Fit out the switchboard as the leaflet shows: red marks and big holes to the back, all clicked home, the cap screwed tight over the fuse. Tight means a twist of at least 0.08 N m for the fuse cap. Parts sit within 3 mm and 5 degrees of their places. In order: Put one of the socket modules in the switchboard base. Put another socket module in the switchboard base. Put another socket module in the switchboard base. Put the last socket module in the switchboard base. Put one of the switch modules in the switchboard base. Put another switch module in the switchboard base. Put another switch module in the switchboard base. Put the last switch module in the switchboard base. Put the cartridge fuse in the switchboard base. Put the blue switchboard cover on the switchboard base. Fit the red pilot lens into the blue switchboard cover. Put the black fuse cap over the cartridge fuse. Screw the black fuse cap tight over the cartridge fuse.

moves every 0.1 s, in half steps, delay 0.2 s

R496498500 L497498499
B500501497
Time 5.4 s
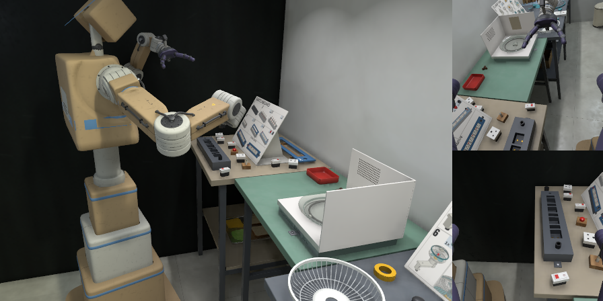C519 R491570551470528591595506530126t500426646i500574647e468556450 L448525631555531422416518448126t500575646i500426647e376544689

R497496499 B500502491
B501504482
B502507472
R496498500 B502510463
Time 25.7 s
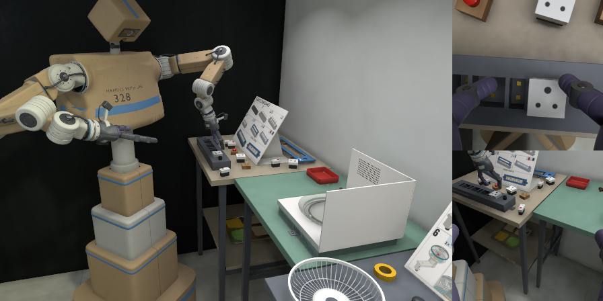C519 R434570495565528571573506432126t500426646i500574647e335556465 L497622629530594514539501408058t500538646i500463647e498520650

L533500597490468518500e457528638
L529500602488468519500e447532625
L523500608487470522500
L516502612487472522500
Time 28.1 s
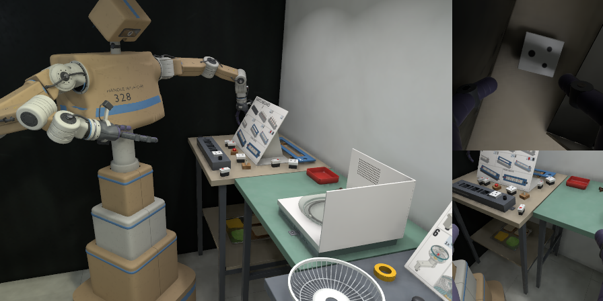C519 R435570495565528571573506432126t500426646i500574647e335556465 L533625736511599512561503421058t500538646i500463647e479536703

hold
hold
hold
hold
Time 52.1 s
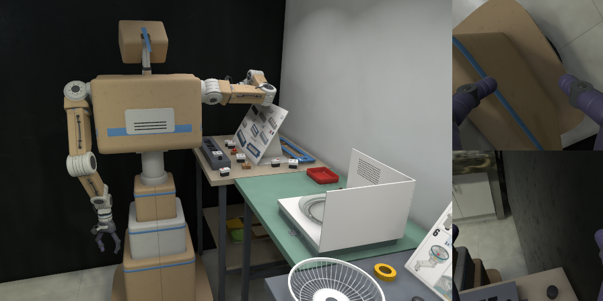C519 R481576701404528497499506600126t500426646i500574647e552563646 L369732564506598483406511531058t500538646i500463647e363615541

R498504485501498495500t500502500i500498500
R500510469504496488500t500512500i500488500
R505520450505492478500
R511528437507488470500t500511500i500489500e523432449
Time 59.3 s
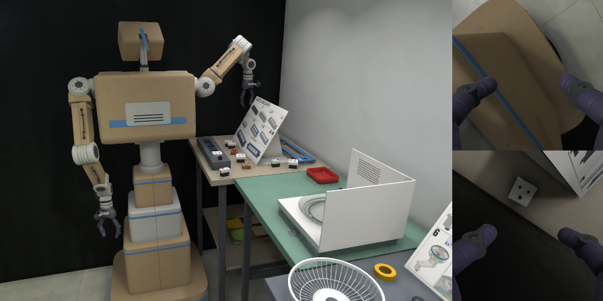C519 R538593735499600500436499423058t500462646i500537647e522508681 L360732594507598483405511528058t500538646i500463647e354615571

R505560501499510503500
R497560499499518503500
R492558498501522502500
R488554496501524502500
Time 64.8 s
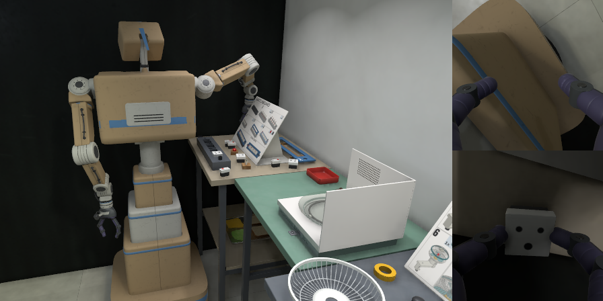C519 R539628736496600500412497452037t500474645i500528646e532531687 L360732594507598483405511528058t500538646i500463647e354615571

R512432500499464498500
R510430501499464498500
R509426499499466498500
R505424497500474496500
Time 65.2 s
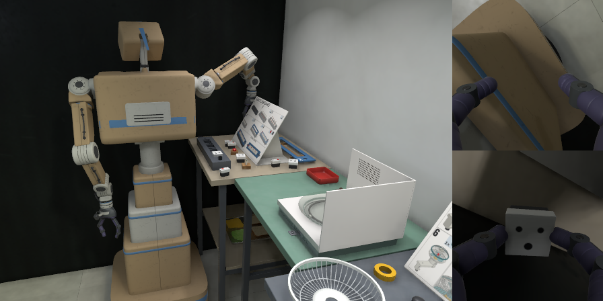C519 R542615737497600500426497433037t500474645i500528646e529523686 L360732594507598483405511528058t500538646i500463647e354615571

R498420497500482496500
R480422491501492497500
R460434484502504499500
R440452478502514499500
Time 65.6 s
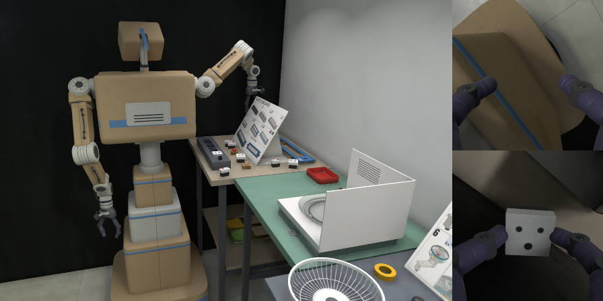C519 R542600737499600499438499421037t500474645i500528646e524514685 L360732594507598483405511528058t500538646i500463647e354615571

R422468472500522500500
R411486465498526501500
R407504458498530501500
R407516454498534501500
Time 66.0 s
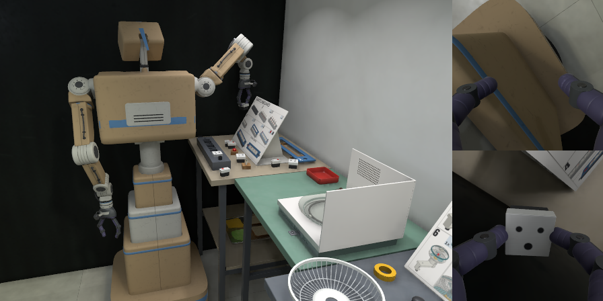C519 R529591732500600501430501429037t500474645i500528646e522507678 L360732594507598483405511528058t500538646i500463647e354615571

R410520452498536501500
R422518452498536501500
R438516448499538503500
R452516447499540503500
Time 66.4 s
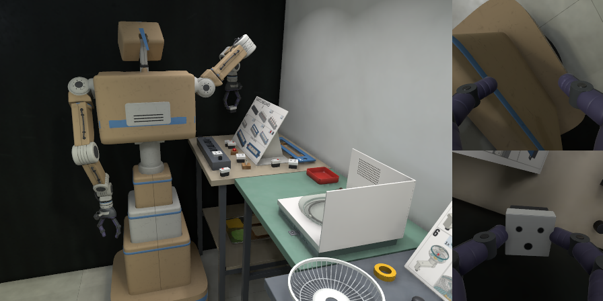C519 R511594723501600500415501447037t500474645i500528646e526507673 L360732594507598483405511528058t500538646i500463647e354615571

R458516446499542503500
R462516448498540501500
R462516448498540501500
R467514452498536501500
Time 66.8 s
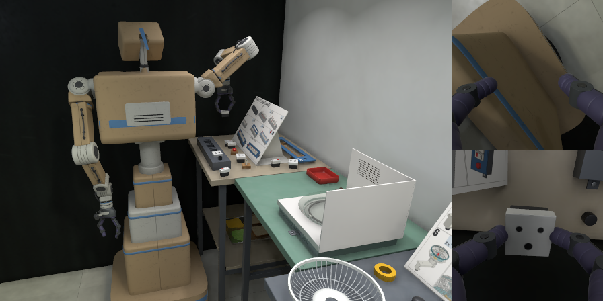C519 R501598712500600501403500474037t500474645i500528646e529509669 L360732594507598483405511528058t500538646i500463647e354615571

R473508463501528502500
R481504476501518502500
hold
hold
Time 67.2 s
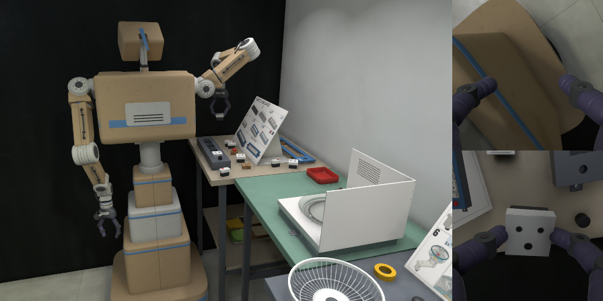C519 R495601703500600501400500497037t500474645i500528646e531511668 L360732594507598483405511528058t500538646i500463647e354615571

R499498498498500501500
hold
hold
R497494499 L497496499
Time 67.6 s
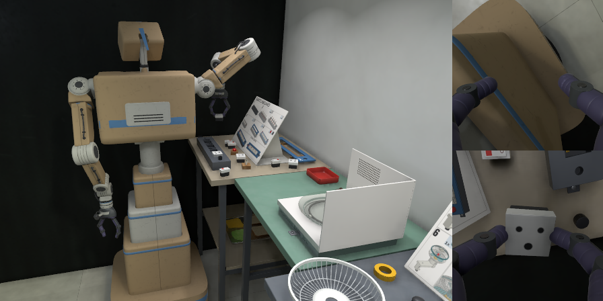C519 R495602703500600500400500499037t500474645i500528646e531511667 L360732594507598483405511528058t500538646i500463647e354615571

R497488499e496486500 L498490501e487494498
R497478499e497478499 L500480500e476484498
R499468498e500470500 L500472500e474474499
R499460498e501464502 L499464498e476466498
R499452498e500456500 L499454498e476458496
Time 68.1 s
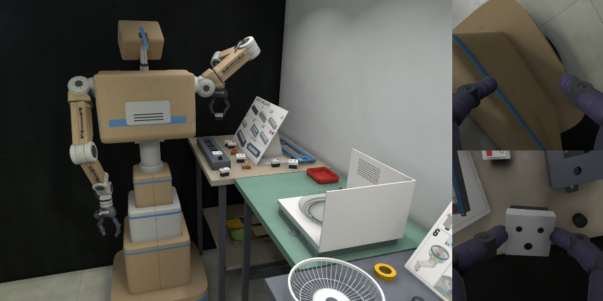C519 R494599703500600500400500499037t500474645i500528646e531509667 L360730594507598484405511528058t500538646i500463647e352614571

R499444498e498452497 L499444498e476454491
R499444498e498452497 L497446499e477454493
R497448499e499454498 L499452498e482456497
R497452499e500456500 L500454500e486458499
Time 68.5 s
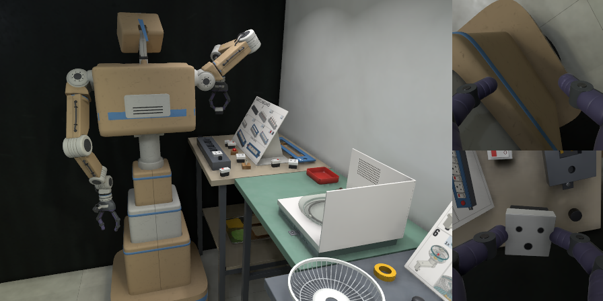C519 R495590703500600500400500499037t500474645i500528646e531500667 L360721594506598484405511528058t500538646i500463647e347605570

R497454499e500456500 L500454500e487458501
R499458498e499460503 L498458501e489460504
R499454498e501456502 L497456499e489458502
R497452499e500454500 L499454498e489456502
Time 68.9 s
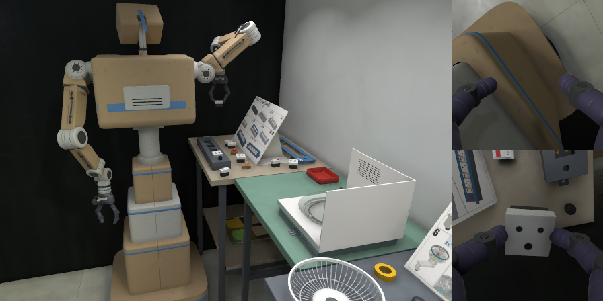C519 R494580703500600500400500499037t500474645i500528646e531491666 L360711594507598483405511528058t500538646i500463647e343597569

R497450499e498454501 L499454498e487458501
R497454499e500456500 L500456500e488458503
R499454498e500458500 L500456500e489458502
R499456498e501458502 L497456499e490458503
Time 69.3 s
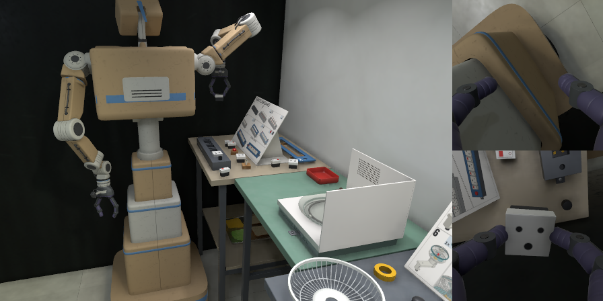C519 R494571703500600500400500499037t500474645i500528646e531481666 L360702594506598484405511528058t500538646i500463647e341588570

R497454499e501456502 L499456498e490458503
R496454498e498456501 L499456498e490458503
R498452497e500456500 L499454498e489458502
R499456498e500458500 L497456499e490460503
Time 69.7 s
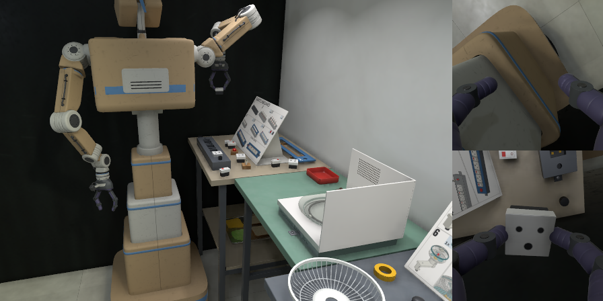C519 R495562703500600500400500499037t500474645i500528646e531472667 L360693594507598484405511528058t500538646i500463647e339579570

R497454499e500456500 L498456501e489458504
R497454499e498456501 L500456500e489458504
R499452498e500456500 L499454498e488458503
R499454498e501458502 L499456498e489458504
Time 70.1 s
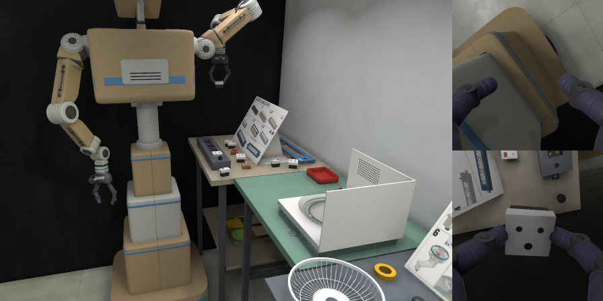C519 R494553703500600500400500499037t500474645i500528646e531463667 L360684594507598484405511528058t500538646i500463647e337570571

R496456498e501460502 L499458498e488460507
R496460498e500460504 L499462498e487462510
R499468498e502464508 L497468499e490466515
R499478498e501476506 L499478498e491476512
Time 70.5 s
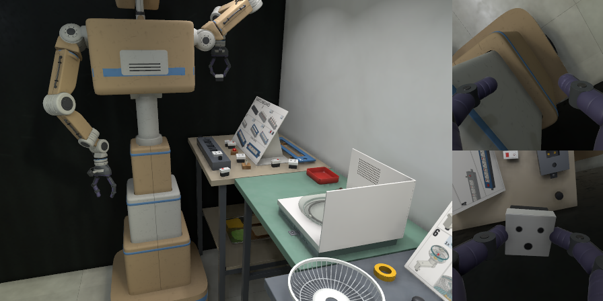C519 R494544703500600500400500499037t500474645i500528646e531454667 L360675594507598484405511528058t500538646i500463647e334561572

R497486499 L500488500e489490509
hold
hold
R499496498
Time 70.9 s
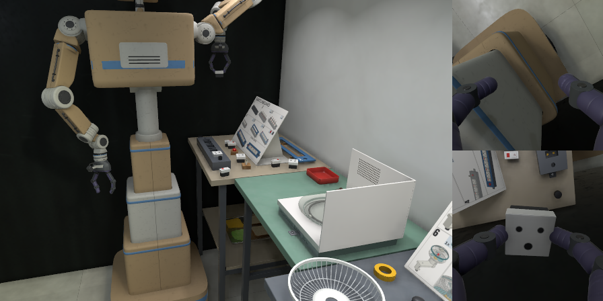C519 R494540703500600500400500499037t500474645i500528646e531449668 L360670594506598484405511528058t500538646i500463647e332556575

hold
hold
B495501493
B482504478
B466508461
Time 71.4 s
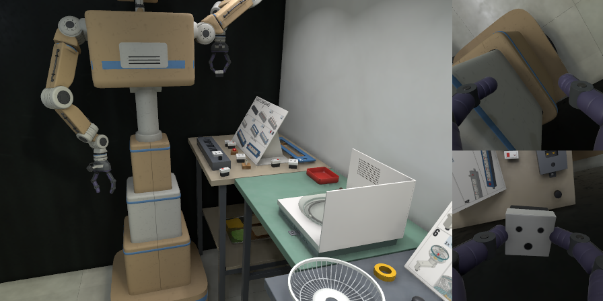C519 R495539703500600500400500499037t500474645i500528646e531449668 L360670594507598484405511528058t500538646i500463647e332556575

B455511447
B448513439
B449512440
B456510448
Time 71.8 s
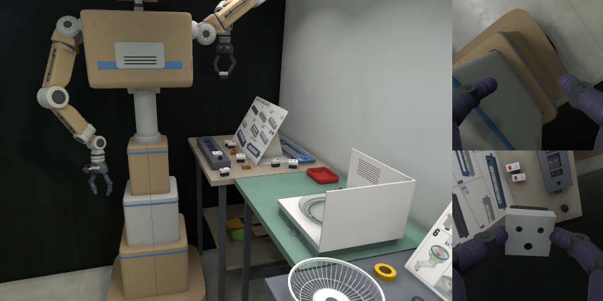C519 R503540682500600500400500509037t500474645i500528646e536449641 L358670587505598483408511538058t500538646i500463647e327556570

B468507463
B484504482
hold
hold
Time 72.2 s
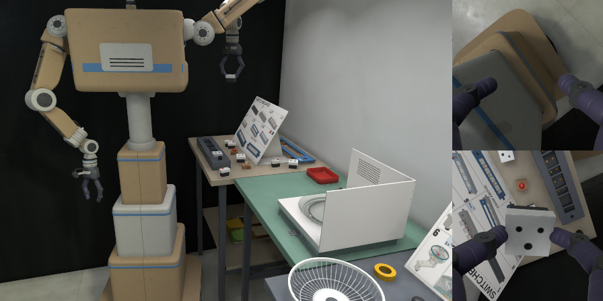C519 R510539647500600501403499524037t500474645i500528646e537449605 L353670575502599483415511551058t500538646i500463647e321556564

hold
hold
hold
hold
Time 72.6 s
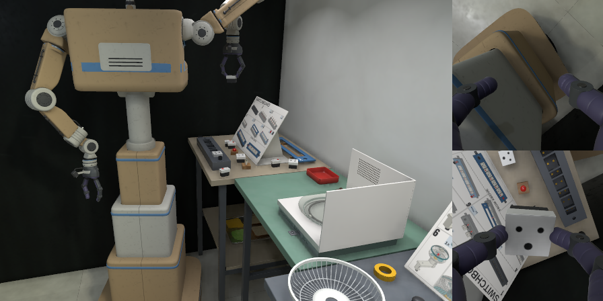C519 R511540647500600500403500525037t500474645i500528646e537449603 L353670576502598482415511552058t500538646i500463647e320556564

hold
hold
hold
hold
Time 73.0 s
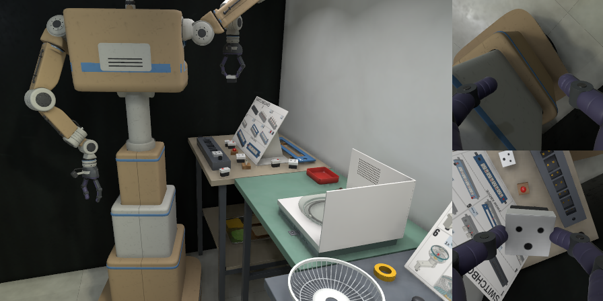C519 R511539646500600500403500524037t500474645i500528646e537449602 L353670575502598482415511552058t500538646i500463647e320556564

R499500494498506501500
R499504487495512503500
R500510481492520507500t500536482i500446466
R502516476491528508500
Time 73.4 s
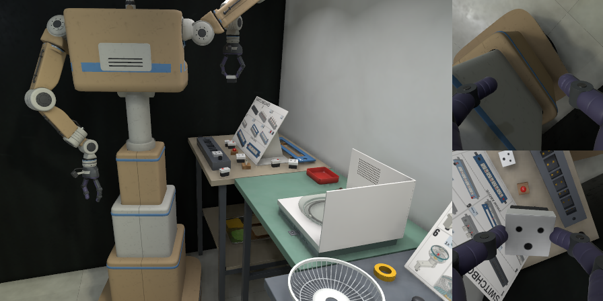C519 R511540646499600500403499526037t500474645i500528646e537449603 L353670576502598482415511552058t500538646i500463647e320556564

R503518470489534509500
R504518467488536512500
R500518469489534513500
R496520474491534512500
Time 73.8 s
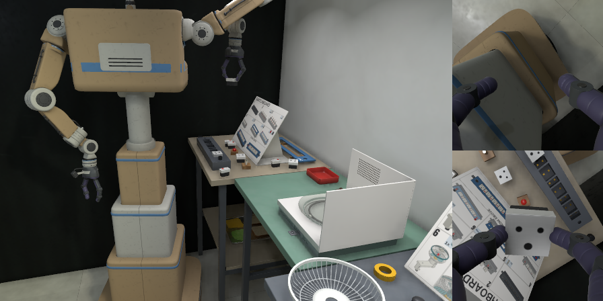C519 R511543641493600494410496543037t500474645i500528646e540453601 L353670576502598482415511552058t500538646i500463647e320556564

R492524479492536510500
R488532484492536510500
R485544486493536511500
R483558487496536512500
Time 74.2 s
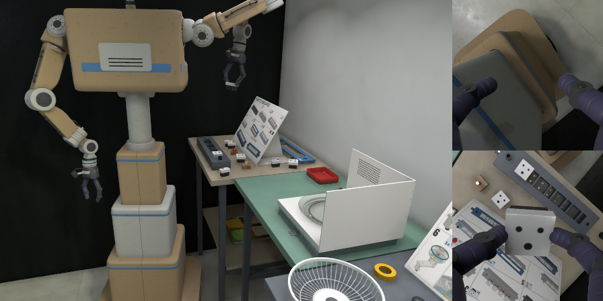C519 R511548636482598491424492565037t500474645i500528646e545461596 L353670575502598482415511552058t500538646i500463647e320556564

R483572487497534514500
R483584487498534513500
R480594491498534513500
R479598496499532510500
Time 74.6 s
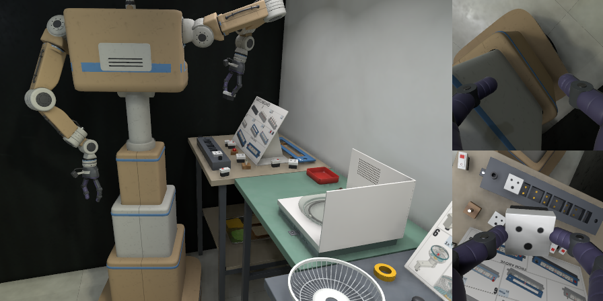C519 R508560633471595492444490582037t500474645i500528646e548469594 L353670576502598482415511552058t500538646i500463647e320556564

R475598508500530504500
R468594524500526500500
R460584543500520493500
R454572558500516488500
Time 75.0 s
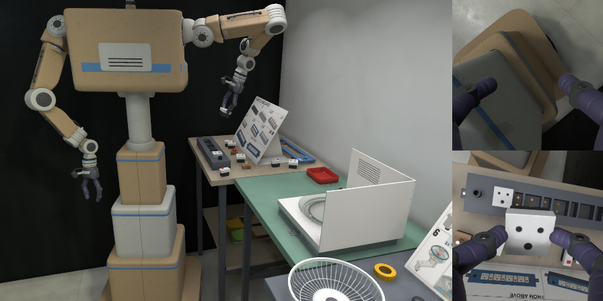C519 R503581633462593499466487593037t500474645i500528646e551481597 L353670575502598482415511552058t500538646i500463647e320556564

R449564570499510482500
R449558578498506478500
R448556580499500475500e435620593
R448554580501498474500e424584607
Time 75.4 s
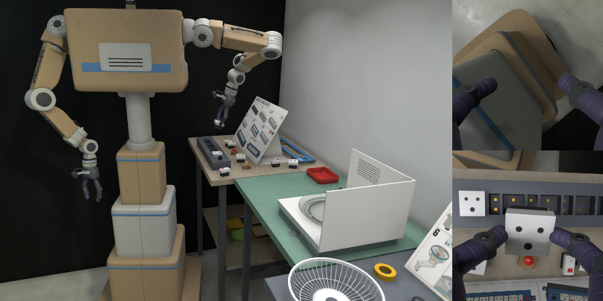C519 R495598644469595502477491597037t500474645i500528646e549508608 L353670575502598482415511552058t500538646i500463647e320556564

R448556580503494470500e416556616
R452554578505492469500e409534613
R462548565505492474500e418516592
R470542551505492478500e430512566
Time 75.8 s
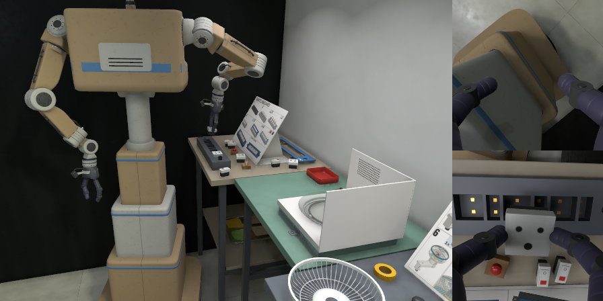C519 R485611661485599501474495596037t500474645i500528646e534527629 L353670576502598482415511552058t500538646i500463647e320556564

R484530528505494485500e455512534
R495518510
R501508502
hold
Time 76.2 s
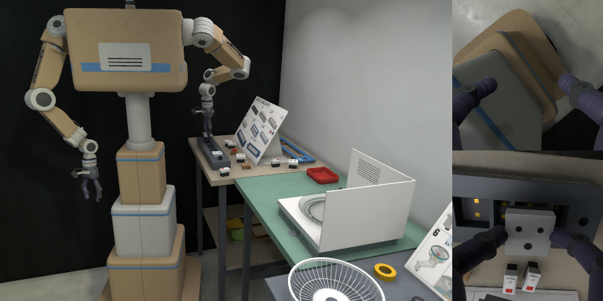C519 R479621672500600503468497595037t500474645i500528646e520530643 L352670576502598482415511552058t500538646i500463647e320556564

hold
hold
R497502499500502500500
R496506500
R495508499500502500500
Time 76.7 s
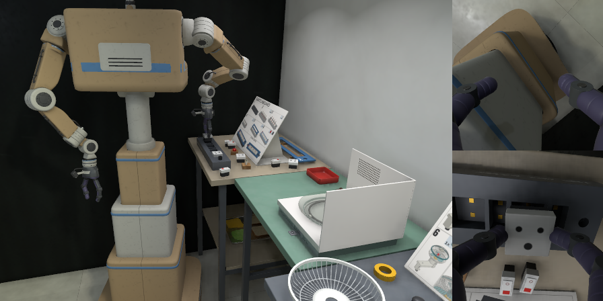C519 R479622672501600504468497595037t500474645i500528646e519531643 L353670576502598482415511552058t500538646i500463647e320556564

R499506498
R501504497
R501504497
R499502498
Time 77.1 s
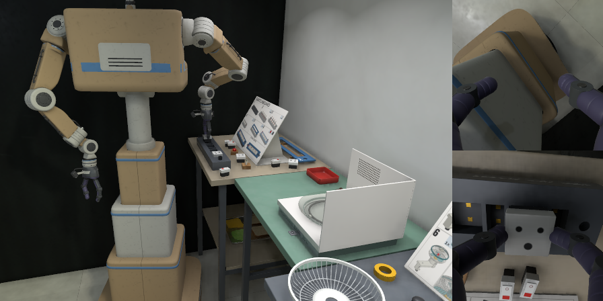C519 R478624673501600503470497595037t500474645i500528646e518532643 L353670576502598482415511552058t500538646i500463647e320556564

hold
hold
R499502498
R499506498
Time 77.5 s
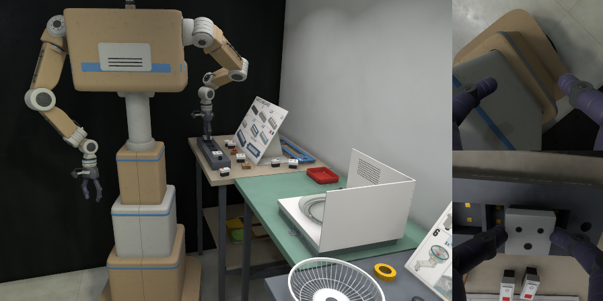C519 R478625673501600504470497595037t500474645i500528646e518532643 L353670576502598482415511552058t500538646i500463647e320556564

R498512497
R496518498
R495520496
R493520497t500537481i500447468
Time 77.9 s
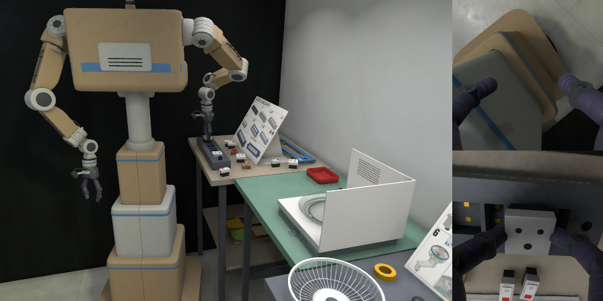C519 R479626673501600504470497595037t500474645i500528646e518533643 L353670576502598482415511552058t500538646i500463647e320556564

R492518495
R492522495
R491526496
R491530496
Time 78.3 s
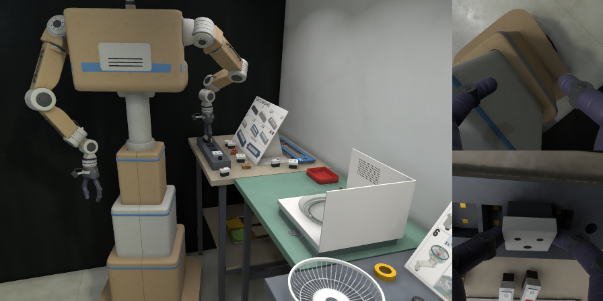C519 R479628673501600504470497595037t500474645i500527645e517533643 L353670576502598482415511552058t500538646i500463647e320556564

hold
hold
R494510494i500449470
R494500494
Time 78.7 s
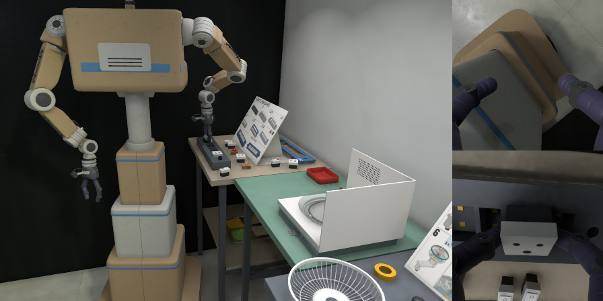C519 R479630673502600504470497595037t500473644i500527645e516534643 L353670575502598483415511552058t500538646i500463647e320556564

R494496494
R492492495
hold
hold
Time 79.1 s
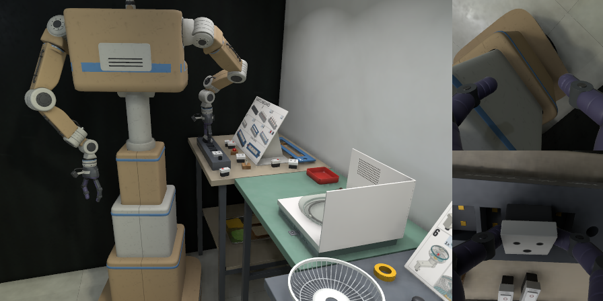C519 R479629673501600504470497595037t500473645i500527645e517534643 L353670576502598482415511552058t500538646i500463647e320556564

R492486495
R492480495
R493472497500500500500i500447468
R493464497501500497500
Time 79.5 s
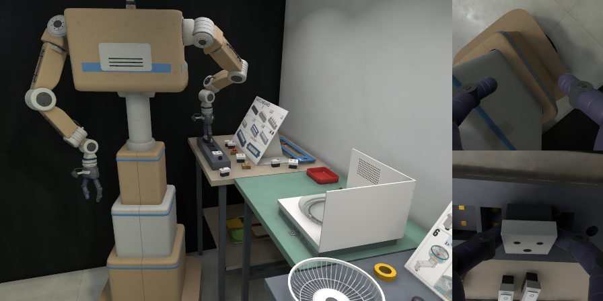C519 R479629673501600504470497595038t500474645i500527646e517534642 L353670576502598482415511552058t500538646i500463647e320556564

R491466496504500488500
R489470497507500477500
R487476498508502472500e447496539
R487478498508502467500i500444464e433492548
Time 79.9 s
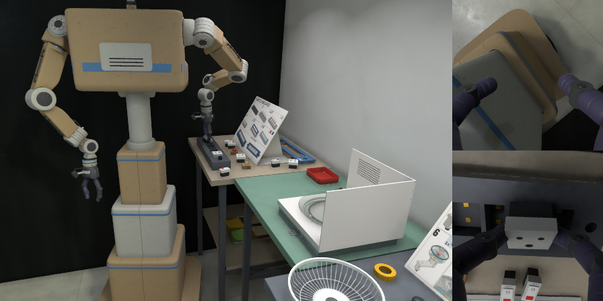C519 R479627672505600505470497595038t500476645i500529648e516534643 L353670576502598482415511552058t500538646i500463647e320556564

R486480497510502466500e420492549
R485482495511502463500e403486552
R485484495511502463500e387474552
R488484496512502465500e377470544
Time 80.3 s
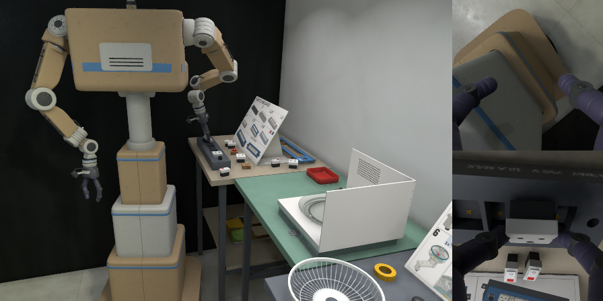C519 R479627672527596510471498596038t500476645i500530648e503534651 L353670576502598482415511552058t500538646i500463647e320556564

R489484497509502469500e387478526
R490484499508502474500e408488511
R493484500505502485500e444492504
hold
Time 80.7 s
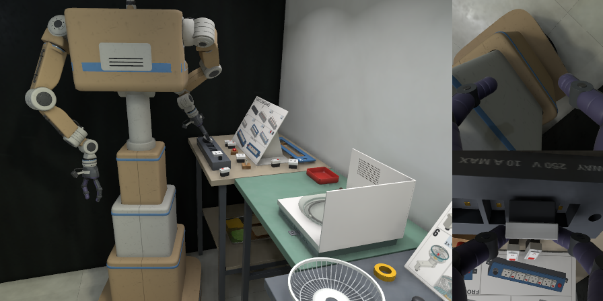C519 R478627672549586516471498596038t500476645i500530648e481530658 L353670576502598482415511552058t500538646i500463647e320556564

hold
hold
R493488497t500528487i500454477
R492492495500500500500t500510497i500483496
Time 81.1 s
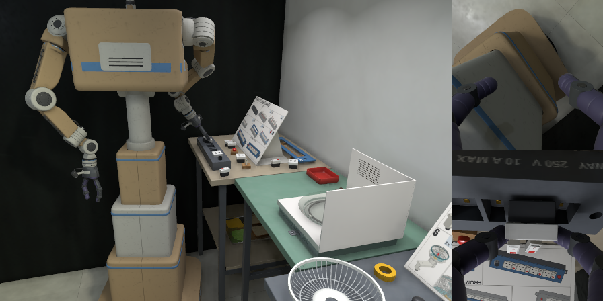C519 R478627672554583517471499596038t500476645i500530648e475530659 L353670576502598482415511552058t500538646i500463647e320556564

Rt500499500i500501500
R495492496t500497500i500503500
R495494496t500495500i500504499
R499496498501500502500t500489501i500506499
R502498499498500508500i500505499
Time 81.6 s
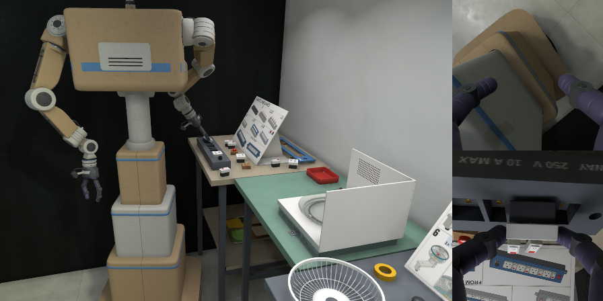C519 R478626672553583517471499596043t500474645i500533648e475530659 L353670576502598482415511552058t500538646i500463647e321556564

R505498501494500518500i500502499
R505500501492500528500
R507500500488500535500
R507500500488500538500
